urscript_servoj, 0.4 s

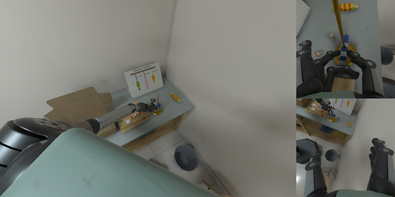R joints 63 117 -62 114 -45 44 126, 413 -467 548, 50 58 -65, 87 -35 35, 126, tips 0 -75 145, 23 74 147, 0 74 147, -23 74 147. L joints 17 29 -39 75 -18 -20 118, 631 164 92, 64 -35 -68, -55 -83 -10, 15, tips 0 12 144, 23 -88 140, 0 -20 144, -23 22 98. Torso joints 927. Base. Head 23 52. Camera 122 27 887, 57 24 -78, 39 -92 0
servoj([1.1082, 2.0334, -1.0765, 1.9913, -0.7834, 0.7677, 2.2058]) # right
rq_move(0) # right
set_thumb([0.000, -0.075, 0.145]) # right
set_index([0.023, 0.074, 0.147]) # right
set_middle([0.000, 0.074, 0.147]) # right
set_ring([-0.023, 0.074, 0.147]) # right
servoj([0.2882, 0.5073, -0.6743, 1.3118, -0.3155, -0.3516, 2.0586]) # left
rq_move(226) # left
set_thumb([0.000, 0.012, 0.144]) # left
set_index([0.023, -0.088, 0.140]) # left
set_middle([0.000, -0.020, 0.144]) # left
set_ring([-0.023, 0.022, 0.098]) # left
set_torso([0.927])
set_base([0.000, 0.000, 0.0000])
set_head([0.3986, 0.9006])

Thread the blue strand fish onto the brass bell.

servoj([1.1077, 2.0329, -1.0753, 1.9906, -0.7843, 0.7681, 2.2059]) # right
servoj([0.2852, 0.5047, -0.6747, 1.3030, -0.3055, -0.3396, 2.0538]) # left
rq_move(193) # left
set_thumb([0.000, 0.023, 0.145]) # left
set_index([0.023, -0.099, 0.132]) # left
set_middle([0.000, -0.027, 0.144]) # left
set_ring([-0.023, 0.020, 0.099]) # left
set_base([0.000, 0.000, 0.0002])
